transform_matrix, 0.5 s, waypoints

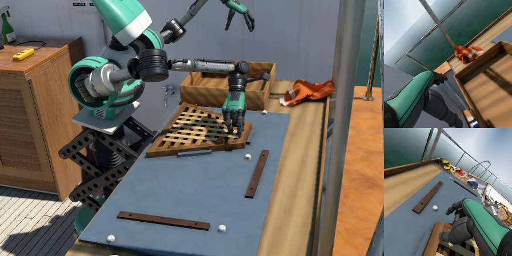R 616 -169 926, 10 -15 -98, 1 -99 15, 25, tips 15 19 127, 20 82 128, 6 36 76, -12 61 117, -19 34 62. L 462 473 1101, 0 0 -100, -100 0 0, 96, tips 15 12 123, 21 -106 124, 4 -106 125, -12 -107 122, -28 -104 102. Base. Camera 923 -1483 1677, -31 82 -48, 95 32 -6
right matrix: 0.995 0.007 0.103 0.616 0.022 -0.988 -0.151 -0.169 0.101 0.152 -0.983 0.926; gripper: 0.025; thumb: 0.015 0.019 0.127; index: 0.020 0.082 0.128; middle: 0.006 0.036 0.076; ring: -0.012 0.061 0.117; little: -0.019 0.034 0.062
left matrix: 0.001 -1.000 -0.002 0.462 -1.000 -0.001 -0.002 0.473 0.002 0.002 -1.000 1.101; gripper: 0.096; thumb: 0.015 0.012 0.123; index: 0.021 -0.106 0.124; middle: 0.004 -0.106 0.125; ring: -0.012 -0.107 0.122; little: -0.028 -0.104 0.102
base: 0.000 0.000 0.000

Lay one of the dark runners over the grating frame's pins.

right matrix: 0.995 0.007 0.103 0.616 0.022 -0.988 -0.151 -0.169 0.101 0.152 -0.983 0.927; gripper: 0.071; thumb: 0.015 -0.012 0.124; index: 0.015 0.106 0.124; middle: 0.007 0.043 0.074; ring: -0.010 0.040 0.067; little: -0.021 0.038 0.061
